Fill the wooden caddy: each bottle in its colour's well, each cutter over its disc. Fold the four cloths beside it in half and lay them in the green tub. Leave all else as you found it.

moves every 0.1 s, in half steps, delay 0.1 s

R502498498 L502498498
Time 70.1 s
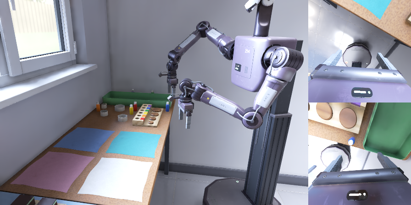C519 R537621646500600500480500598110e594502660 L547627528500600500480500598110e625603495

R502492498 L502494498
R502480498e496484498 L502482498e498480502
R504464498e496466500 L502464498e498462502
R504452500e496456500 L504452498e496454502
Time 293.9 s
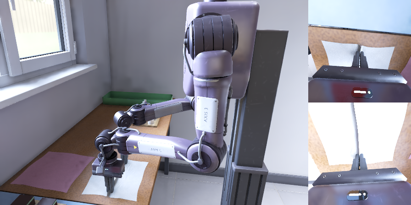C519 R470650468500600500401500517002e555581494 L462650421500600500401500517002e541581381

hold
L502508498
hold
hold
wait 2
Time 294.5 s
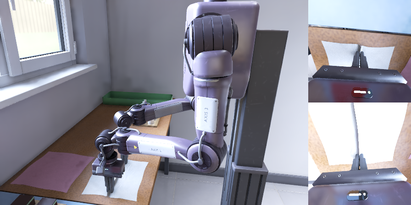C519 R470650468500600500401500517002e555581494 L462650421500600500401500517002e541581381

hold
R502502500 L502502498
R502490500e500484502 L502490498e502484502
R502472500e500466502 L502472500e500466504
R502454500e500456500 L502456500e500456502
R504446500e500456498 L504446500e498458498
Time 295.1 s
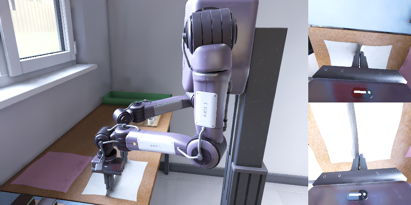C519 R470646468500600500401500517002e556577494 L462646421500600500401500517002e541577381

R504450500e498458498 L504450498e498458500
R502458500e498458500 L502458498e498460502
R500462500e496460500 L500462500e498460502
R500464500e496460502 L500464500e498460504
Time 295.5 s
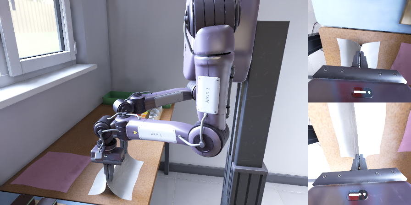C519 R471635468500600500401500517002e556568493 L462635421500600500401500517002e542568381

R502474500e496460502 L502474498e497460506
hold
L502498500
hold
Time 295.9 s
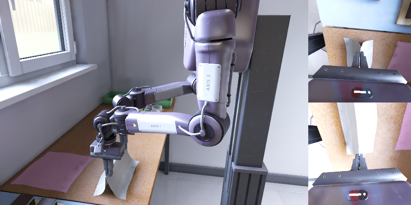C519 R471631468500600500401500516002e556560494 L463631421500600500401500517002e541560381

hold
hold
hold
R502490498499500506500 L502490500499498506500
R502482498499500512500 L502482500501498512500
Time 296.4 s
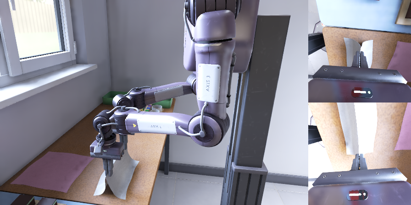C519 R470631468500600500401500516002e556561494 L462631421500600500401500517002e541561381

R502472498498500518500 L502472500502500518500
R502466498497500522500 L502466500502500520500
R500464498497500524500 L502464500499500522500
R500462498497500522500 L498462502499502522500
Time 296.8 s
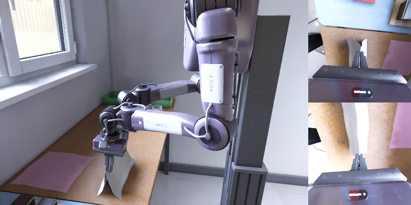C519 R470625468488599498402488517002e562560498 L462625421488599500402488516002e545560375

R496454500496504520500 L486454502500506518500
R492446497494510517500 L475446503500510514500
R492444497494512515500 L470444502498512514500
R494448497494512513500 L470448502498514514500
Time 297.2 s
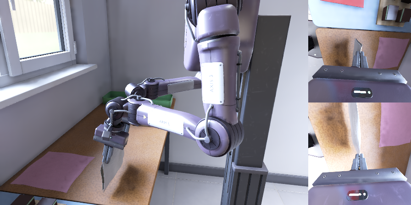C519 R469615468472596496406474521002e568559505 L459615422474597501406474520002e543559366

R496460498497516510500 L467460504499518508500
R498472496497520506500 L465470506500522504500
R498476496498522504500 L463474510500522504500
R499476494498524504500 L463476510500522504500
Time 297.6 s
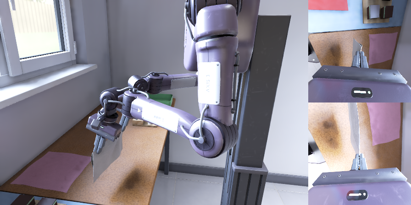C519 R468606467465594497411468533002e568557510 L452606423468595504411469533002e540559366

R499476492498524502500 L465476510500524504500
R497476490498522502500 L465476510500524502500
R497474490498522504500 L465476510500522502500
R497476490498520504500 L469476510500522504500
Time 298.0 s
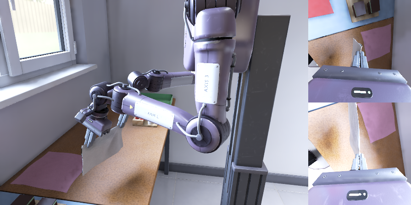C519 R467601465463593501419467549002e562557515 L443601425467594509419467549002e538560374

R499482492500516504500 L475480509500518504500
R501486492500512502500 L483486506500512502500
hold
L500496500
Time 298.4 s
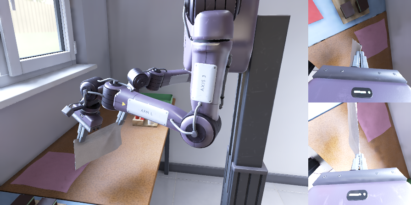C519 R467597464461592505427466559002e555555520 L437597427467593514427466559002e535561380

L502498498
hold
hold
hold
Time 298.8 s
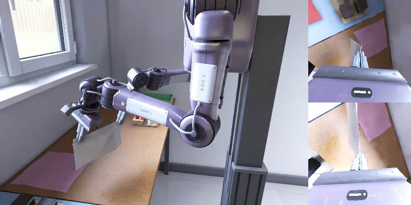C519 R467597464461592505427466559002e555555520 L437597427467593514427466559002e535561381

hold
hold
R502498500500502502500
B503495495
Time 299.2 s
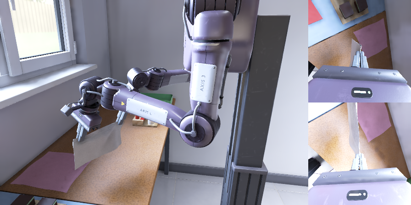C519 R467597464461592505427466559002e555555520 L437597427467593514427466559002e535561381

R502498498500500500500 B508486487
B514475478
B519465470
B523457462
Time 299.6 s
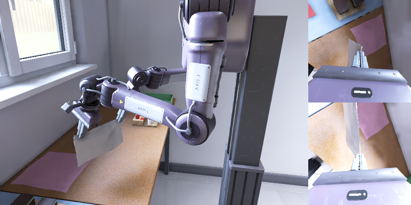C519 R466597472461592508430465562002e556555527 L435597436467593516429465562002e531561388

R501500508 B526451456
B528446452
B529444450
B529443449
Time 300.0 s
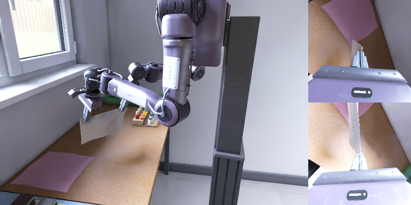C519 R464597509463592512438466571002e561555550 L429597478470593519438466571002e518561415

B528444450
B527447452
B525452457
B522459463
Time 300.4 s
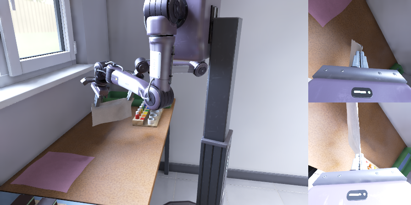C519 R470597550465592517450466580002e572555576 L430597525473593523450466579002e509561449

B518467470
B513476478
B508486487
B504494494
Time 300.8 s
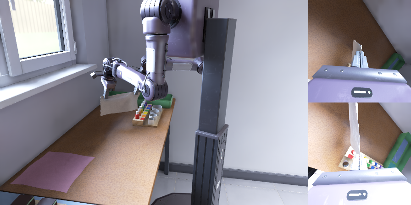C519 R476597576466592520458466584002e580555591 L434597554475594525457466584002e505561471

B506495491
B513490480
B523482467
B531474455
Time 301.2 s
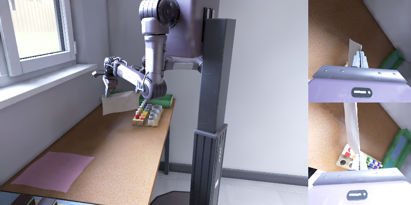C519 R478596580467592523461465585002e582555595 L435597561476593528461465585002e503561477

B538468446
B543463438
B546460432
B547458429
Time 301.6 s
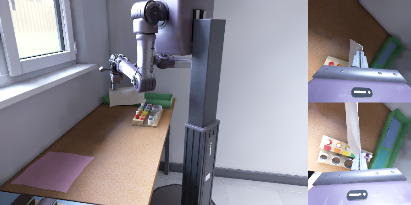C519 R485597614471592527475466591002e590555608 L439597602481593530475466591002e493561507

B547458428
B546458429
B544460433
B541465439
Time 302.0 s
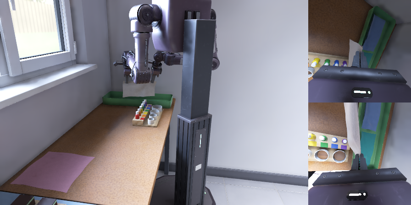C519 R504597653478592533496466594002e605555625 L457597651488593534495466594002e488561546

B535470448
B529476457
B521482468
B513490481
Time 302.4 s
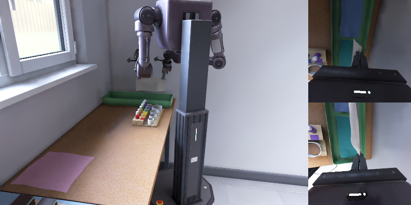C519 R524597681483592535512466593002e619555636 L477597686494594535511466593002e490561577

B505496493
hold
hold
hold
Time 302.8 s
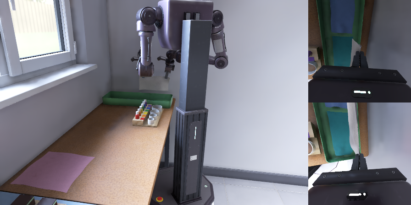C519 R528597685485592536515466593002e622555638 L482597692495593535514466593002e492561583

hold
L502500502
hold
hold
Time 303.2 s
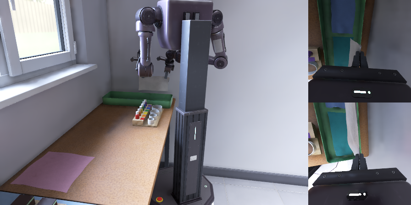C519 R528597685485592536515466593002e622555637 L482597692495593535514466593002e492561584

hold
hold
R500500498 L500502498
R500514498e496516500 L500514500e502514504
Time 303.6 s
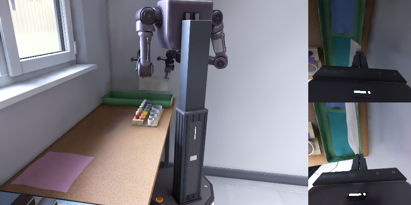C519 R528597685485592536515466593002e622555637 L482597692495593535514466593002e491561583

R500530498e498534498 L500530500e502532504
R500542498e498542498 L500542498e500542502
R502546500e498542498 L500546498e500542502
R500546496e498542498 L500546498e500540502
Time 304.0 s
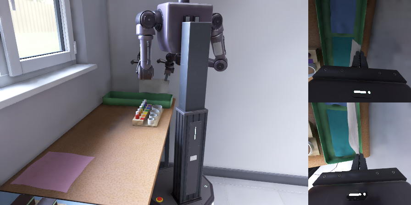C519 R528603685485592536515466593002e622561637 L482603692495593535514466593002e492566584

R500536498e498542500 L500536498e500540504
R500520498e496536500 L500520498e500534504
L500504498e500516504
hold
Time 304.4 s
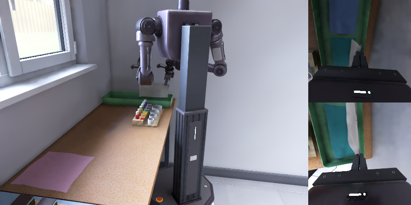C519 R528611685485592536515466593002e622569637 L482612692495593535514466593002e492575583

hold
hold
hold
hold
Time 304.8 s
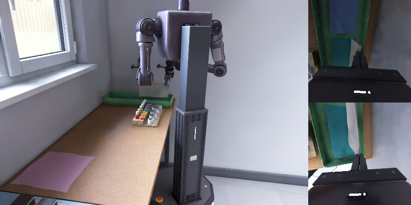C519 R528611685485592536515466593002e622569637 L482611692495593535514466593002e492575584

hold
hold
hold
R502506502 L502504504
R505514509 L503512510
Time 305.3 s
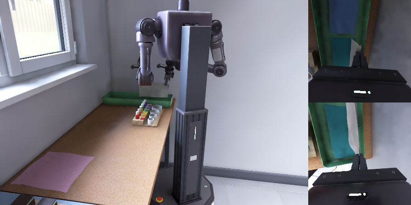C519 R528611685485592536515466593002e622569637 L482612692495593535514466593002e492575584

R506520517 L504518517
R506524521 L506524521500502500500
R508526519 L506526521
R506526515 L504526517
